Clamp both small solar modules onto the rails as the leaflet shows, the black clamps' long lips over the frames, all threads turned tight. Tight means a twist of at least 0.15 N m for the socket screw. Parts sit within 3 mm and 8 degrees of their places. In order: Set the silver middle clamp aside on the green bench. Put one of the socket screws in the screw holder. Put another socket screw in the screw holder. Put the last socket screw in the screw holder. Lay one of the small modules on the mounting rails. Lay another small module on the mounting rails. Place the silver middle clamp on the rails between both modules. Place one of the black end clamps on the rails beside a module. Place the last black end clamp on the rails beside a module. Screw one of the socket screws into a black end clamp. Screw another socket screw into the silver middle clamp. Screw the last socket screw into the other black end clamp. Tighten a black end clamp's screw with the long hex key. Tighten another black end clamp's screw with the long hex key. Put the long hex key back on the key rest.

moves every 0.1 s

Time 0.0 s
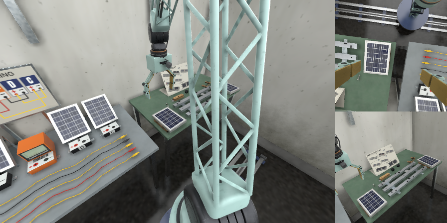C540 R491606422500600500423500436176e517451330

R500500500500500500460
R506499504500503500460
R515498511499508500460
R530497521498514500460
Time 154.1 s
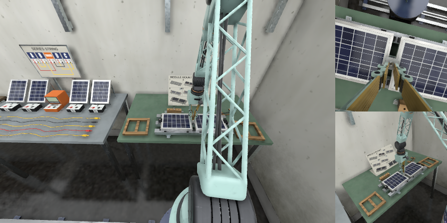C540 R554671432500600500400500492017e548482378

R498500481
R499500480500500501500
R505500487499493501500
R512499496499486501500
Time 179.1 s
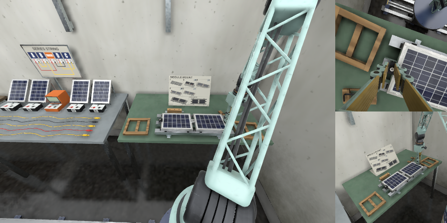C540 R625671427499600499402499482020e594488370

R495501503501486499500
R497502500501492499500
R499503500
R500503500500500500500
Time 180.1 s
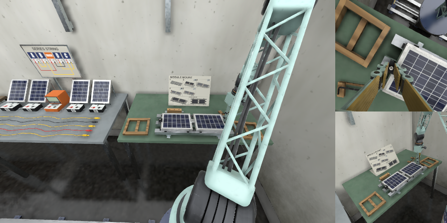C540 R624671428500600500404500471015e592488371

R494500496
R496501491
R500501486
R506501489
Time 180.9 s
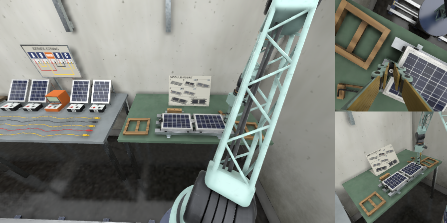C540 R625671427499600499404499471016e594488370

R498500519
R494501512
R490501502
R493501492
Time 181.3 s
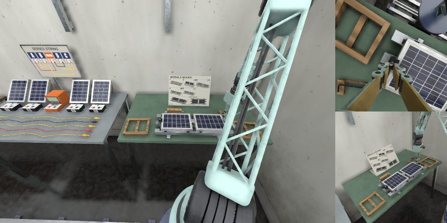C540 R623671431499600499404499471014e591489372

R498500484
R501500479
R502500480
R507500489
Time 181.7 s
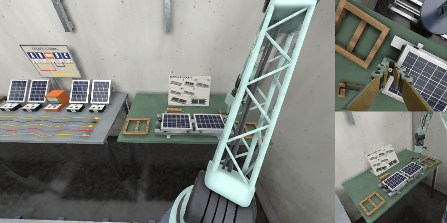C540 R624671425501600502404502471016e592486369

R510499498
R507499508
R502499515
R499499521
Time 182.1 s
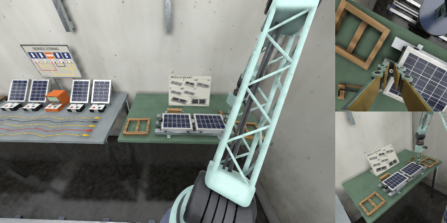C540 R626671426499600500404499471016e594488370

R498501520
R494501513
R490501502
R493500492
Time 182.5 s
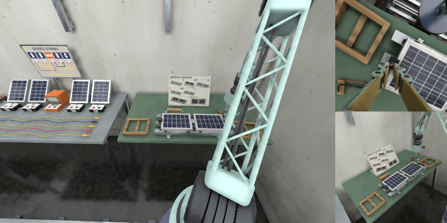C540 R622671431500600500404500471015e591489372

R499500486500500500485
R503500488
R504499493499504501500
R502499497499518501500
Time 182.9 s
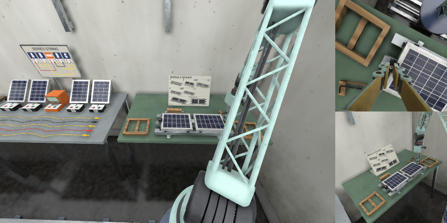C540 R624671428500600501404501472011e592487370

R501499497499533501500
R500499497499541501500
R500499498499543501500
R500499498499543500500
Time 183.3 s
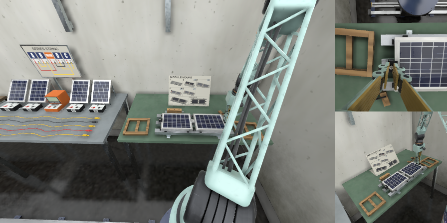C540 R624671428500600501403499525012e593487370

R500499499499543500500
R500499500500542500500
R500499501500541501500
R500499500500542501500
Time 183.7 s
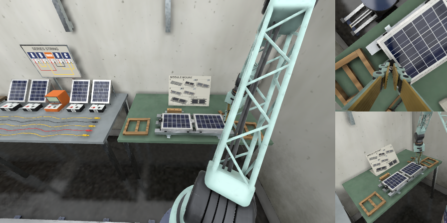C540 R624671428500600500436499577011e592487370

R500499500500542500500
R500499500500542499500
R500499500500542500500
R500500500500543500500
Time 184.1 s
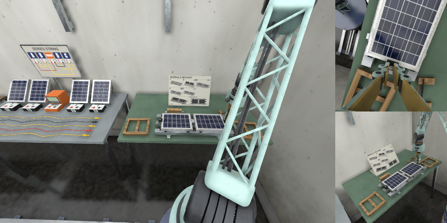C540 R624671428500600500492500600012e592487371

R500500500500542500500
R500500500500542500500
R500500500501542500500
R500500500501542500500
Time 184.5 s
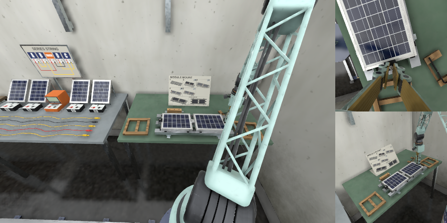C540 R624671428500600500552500586011e592487371

R500500500500542500500
R500500500499542501500
R500500500500542500500
R500500500501542500500
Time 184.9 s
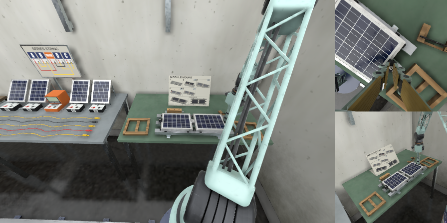C540 R624671427500600500592500540011e592488371

R500500500501542500500
R500499500500532501500
R500500500499516500500
hold
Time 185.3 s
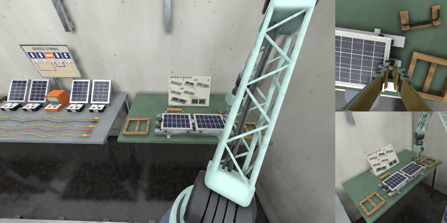C540 R624671428499600500600501496011e592488371

hold
hold
R500500500500501500513
hold
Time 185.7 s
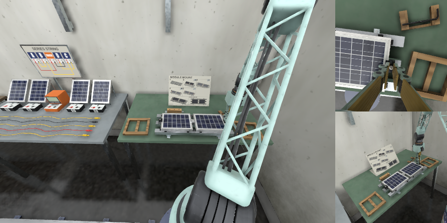C540 R624671428500600500600500496013e592487371

hold
hold
R500495501501501501500
R501486501502504501500
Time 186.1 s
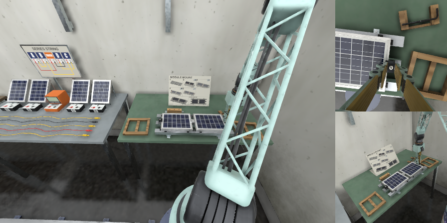C540 R624670428500600500600500495024e592487370

R506482506504511503491
R513487515506520506500
R521497524508526508500
R526504531509529509500
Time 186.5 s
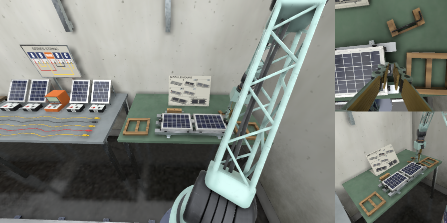C540 R629665433494599509595508470015e596486366

R529508534510530510500
R531511537511530510500
R532513537511530510500
R532515539511530510500
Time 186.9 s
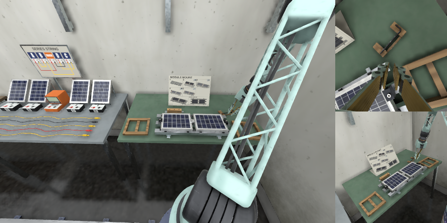C540 R640668446488597523575524438015e608495368

R531519540511530510500
R529521539510530511500
R523520533509526510500
R515517524507519507500
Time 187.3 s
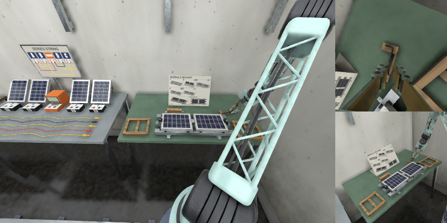C540 R653677463486591540534542416015e618508373

R507510514505512504500
R503505506504506501500
R501501501
hold
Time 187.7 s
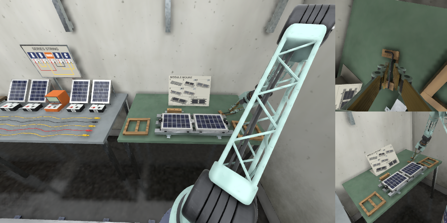C540 R655680467487588545523547415015e621511374

hold
R500506501500501500500
R500512502
R499515504
